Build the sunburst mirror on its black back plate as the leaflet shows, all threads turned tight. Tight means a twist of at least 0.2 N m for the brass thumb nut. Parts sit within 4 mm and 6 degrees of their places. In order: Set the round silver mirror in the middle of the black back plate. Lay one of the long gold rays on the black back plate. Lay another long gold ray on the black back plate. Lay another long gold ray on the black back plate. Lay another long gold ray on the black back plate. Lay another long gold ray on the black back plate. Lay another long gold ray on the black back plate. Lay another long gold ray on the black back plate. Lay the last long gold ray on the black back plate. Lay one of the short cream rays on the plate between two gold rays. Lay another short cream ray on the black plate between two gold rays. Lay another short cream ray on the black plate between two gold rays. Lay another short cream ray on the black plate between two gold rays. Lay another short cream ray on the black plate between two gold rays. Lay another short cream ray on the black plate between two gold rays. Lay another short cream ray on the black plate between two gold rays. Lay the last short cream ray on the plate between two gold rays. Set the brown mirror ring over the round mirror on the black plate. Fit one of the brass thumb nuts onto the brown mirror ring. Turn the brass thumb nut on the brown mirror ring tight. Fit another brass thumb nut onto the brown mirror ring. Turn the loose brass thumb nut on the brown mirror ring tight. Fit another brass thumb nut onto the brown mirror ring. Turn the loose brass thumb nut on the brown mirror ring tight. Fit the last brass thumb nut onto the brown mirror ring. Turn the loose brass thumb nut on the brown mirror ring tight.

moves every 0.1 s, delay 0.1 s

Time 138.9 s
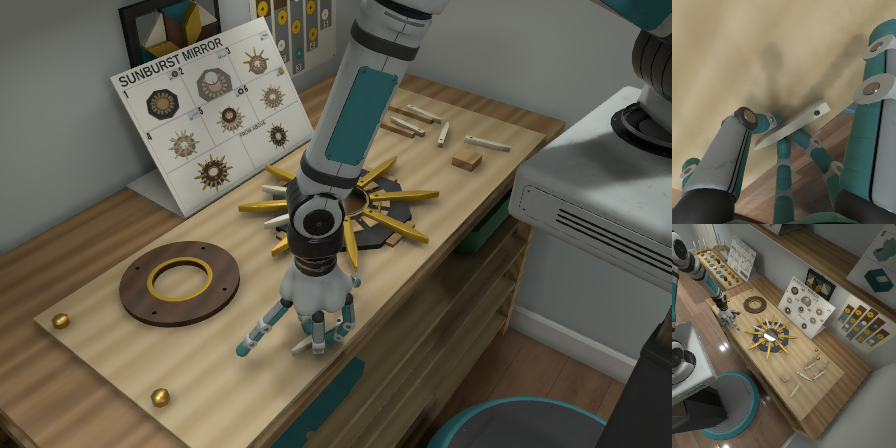C538 R494679406500600500565500424024t500480647i613463629m512516647r488516647l387463629e539524413

Rt500504500m499498500r501498500
Rt500504499m498498500r502498500
Rt500504499
Rt500504499
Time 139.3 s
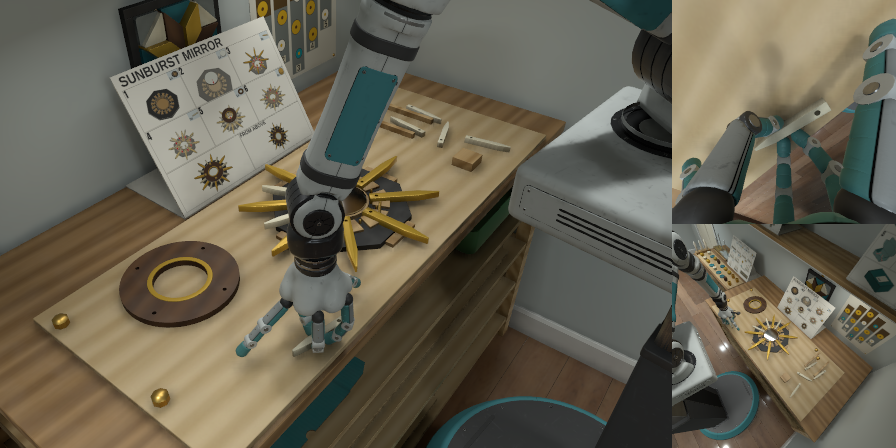C538 R494679406500600500565500424016t500486647i613463629m510514647r490514647l387463629e539524413

Rt500504499m499498500r501498500
hold
Rt500504499
Rr501498500
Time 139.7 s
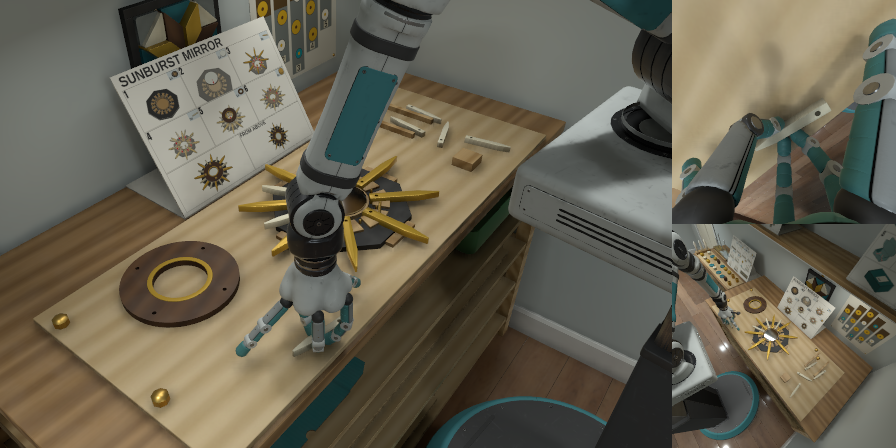C538 R494679406500600500565500424015t500487647i613463629m509513648r490514648l387463629e539524413

Rt500504499
Rt500504499
hold
R501497501500501500500
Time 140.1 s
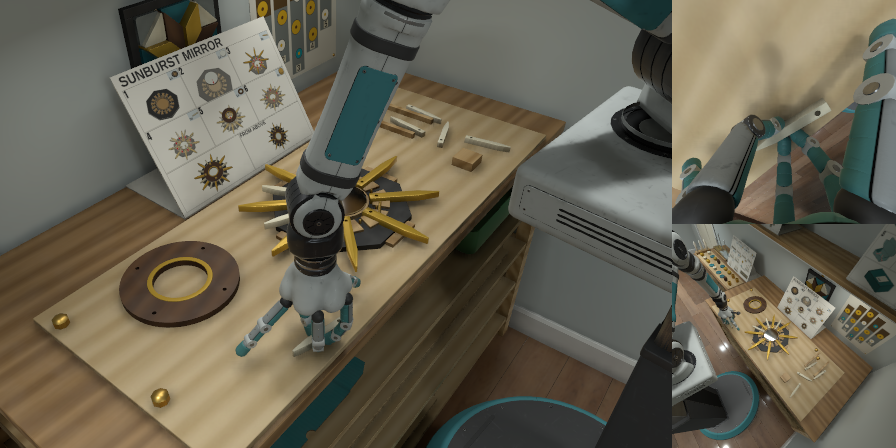C538 R494679406500600500565500424015t500488648i613463629m509513648r491514649l387463629e539524413

R501488504500505500500
R501478511500510500500
R500473525500516501500
R500474538500520500500
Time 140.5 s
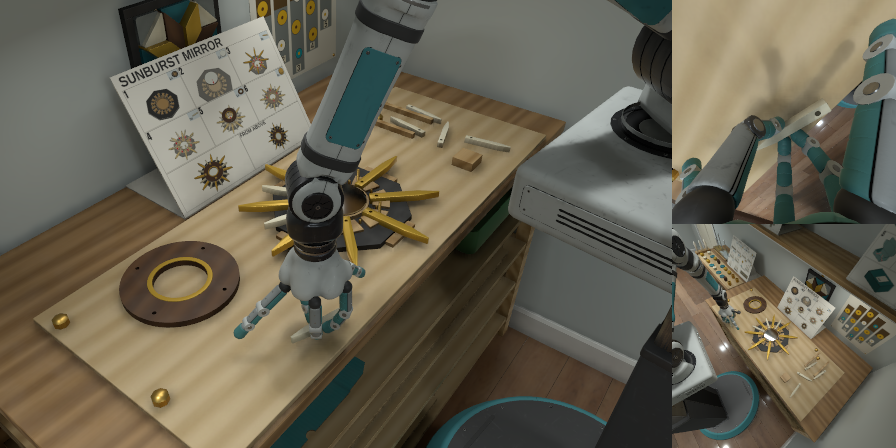C538 R494672409500600500556500417015t500488648i613463629m509514648r491514649l387463629e541521414

R499479548500522500500
R498486552500523500500
R499491554500523500500
R498493554500522500500
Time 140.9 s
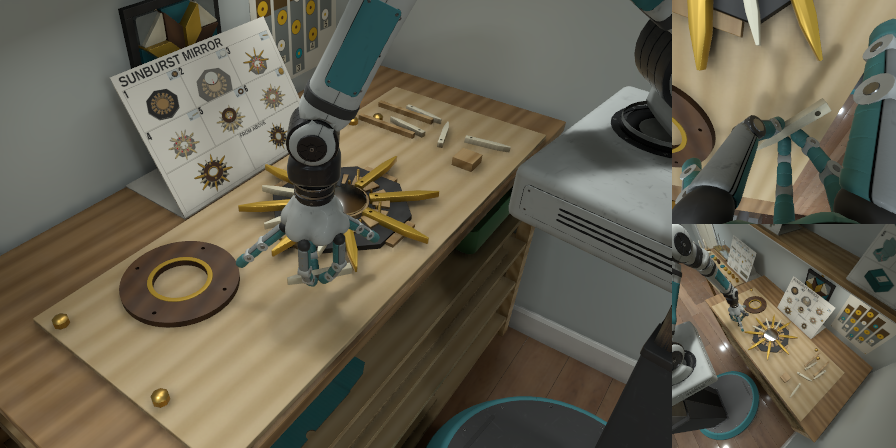C538 R493665431500600500525500403015t500488648i613463629m509514648r491514649l387463629e545514426

R499496554501522500500
R499498554501523500500
R499498554500523500500
R499499555500522500500
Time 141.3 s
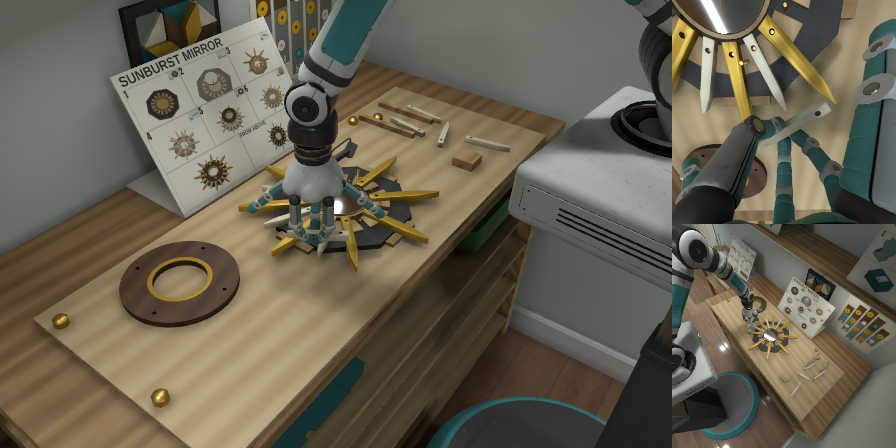C538 R492663455500600500490500401015t500488648i613463629m509514648r491514649l387463629e547515440

R499499555501522500500
R499499554501523500500
R499499554501523500500
R499499554500523500500
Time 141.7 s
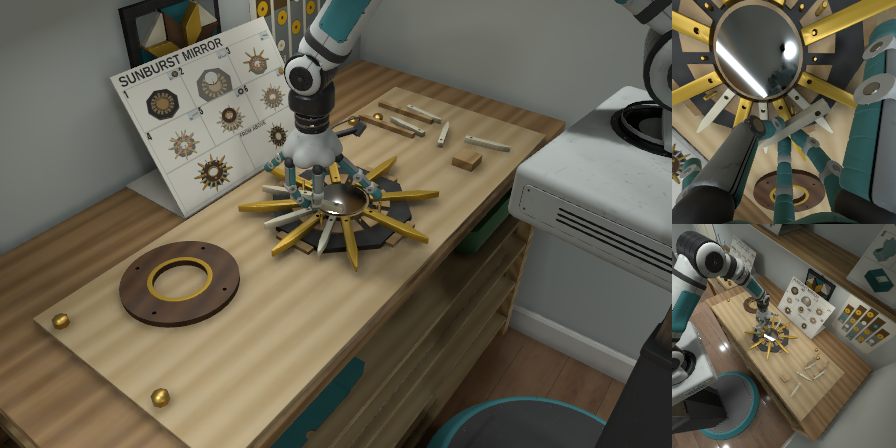C538 R491663479500600500456500410015t500488648i613463629m509514648r491514649l387463629e548519452

R498499554500522500500
R498499555501522500500
R499499553501522500500
R499500550501521500500
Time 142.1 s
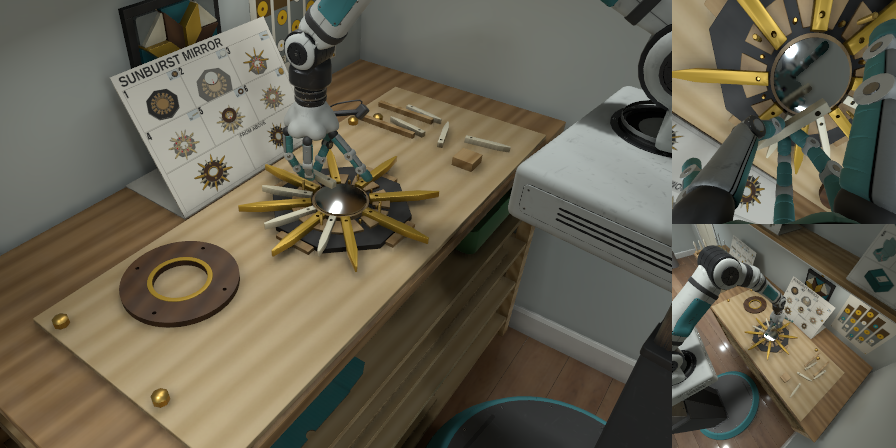C538 R490663503500600500428500430015t500488648i613463629m509514648r491514649l387463629e549525464

R500503540501517501500
R500505529500513501500
R501503515500507500500
R501501504501502500500
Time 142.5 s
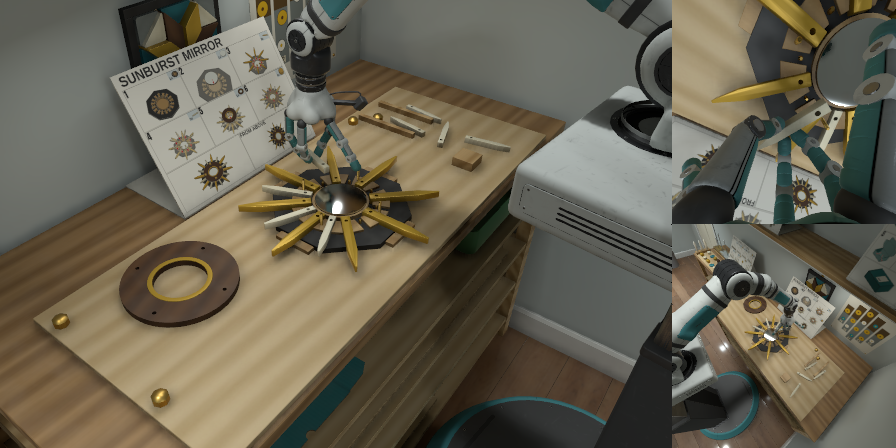C538 R489665519500600499414500449015t500488648i613463629m509514648r491514649l387463629e549533473

R501499500
hold
R501500500
R501506500
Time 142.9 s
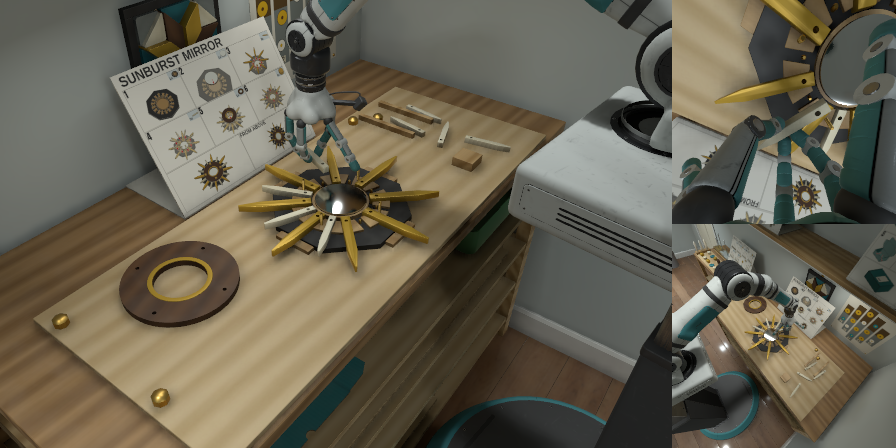C538 R489665520500600500414500450015t500488648i613463629m509514648r491514649l387463629e549534473

R501512500499500501500
R502514500
R502512500
R501509500
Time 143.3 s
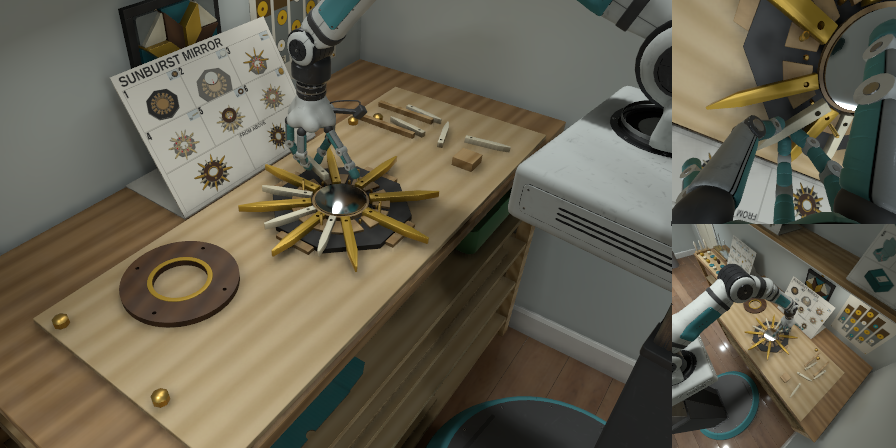C538 R489670520499600499414499450015t500488648i613463629m509514648r491514649l387463629e548537474

R501506500
R501505500
R502504500
R502503500
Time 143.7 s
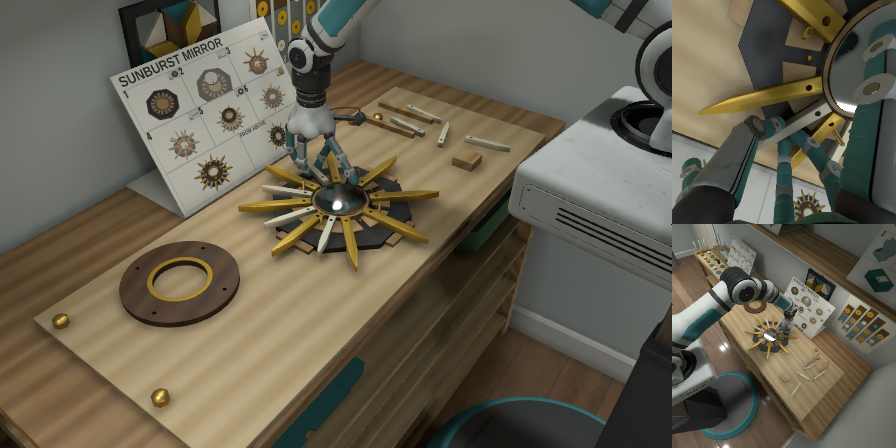C538 R489674520499600499414499450015t500488648i613463629m509514648r491514649l387463629e547540475

R502503500
hold
hold
hold
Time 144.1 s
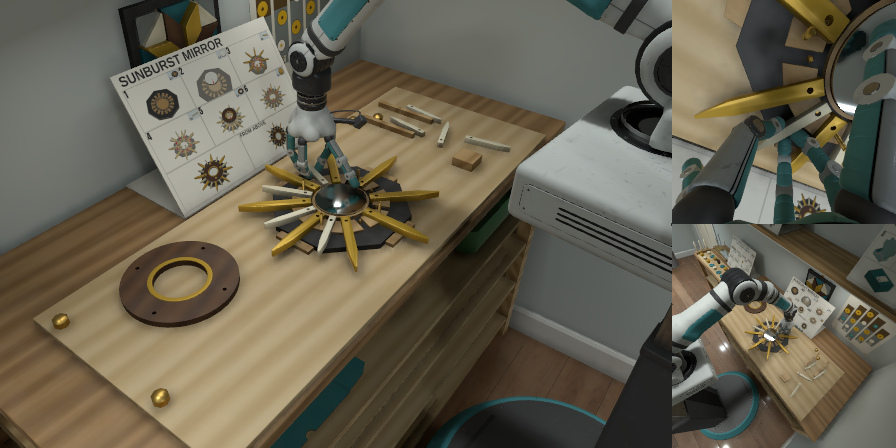C538 R489675520499600499414499450015t500488648i613463629m509514648r491514649l387463629e547541475

Rm500499499r500499499
Rt500501500m500499500r501500500
Rt500499500m500501500r500501500
Rm501501500r499500500
Rt500499500r499501500
